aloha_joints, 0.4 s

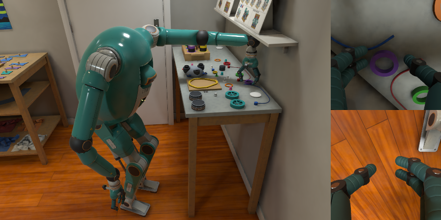R joints 8 35 -61 65 4 -28 -25, 41 -310 314, -1 -1 -100, -1 100 -1, 30, tips 0 -24 145, 12 23 147, -12 23 147. L joints 89 56 -54 55 78 -92 -2, 643 351 841, 1 0 -100, -94 33 -1, 57, tips 0 37 145, 12 -36 147, -12 -37 147. Torso joints 411. Base. Camera 605 -1038 1435, -29 81 -51, 95 31 -4
[1.561, 0.980, -0.938, 0.963, 1.369, -1.603, -0.042, 0.45, 0.000, 0.037, 0.145, 0.012, -0.036, 0.147, -0.012, -0.037, 0.147, 0.133, 0.619, -1.068, 1.131, 0.072, -0.488, -0.437, 0.23, 0.000, -0.024, 0.145, 0.012, 0.023, 0.147, -0.012, 0.023, 0.147, 0.411, 0.000, 0.000, 0.000]

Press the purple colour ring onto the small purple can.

[1.565, 0.968, -0.940, 0.890, 1.359, -1.588, -0.104, 0.37, 0.000, 0.032, 0.146, 0.012, -0.031, 0.147, -0.012, -0.032, 0.147, 0.133, 0.619, -1.068, 1.131, 0.072, -0.488, -0.437, 0.23, 0.000, -0.024, 0.146, 0.012, 0.023, 0.147, -0.012, 0.023, 0.147, 0.411, 0.000, 0.000, 0.000]
